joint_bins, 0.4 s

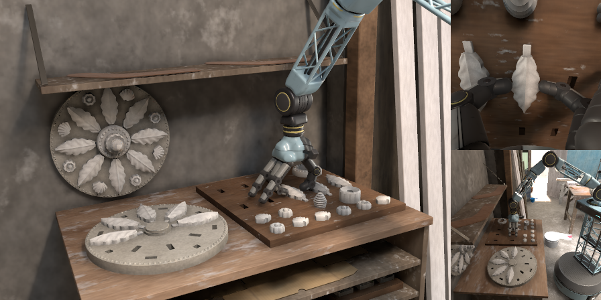R joints 32 57 12 88 -16 37 -77, 736 -302 30, 0 0 -100, 42 91 0, 42, tips 0 -34 158, 30 125 157, 0 31 160, -30 125 157. Torso joints 628. Base. Camera 36 867 541, 61 -75 -27, -78 -62 -5

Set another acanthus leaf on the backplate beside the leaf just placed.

128 127 128 129 128 129 128 45 128 135 125 128 123 132 128 120 124 128 120 134 128 128 128 128
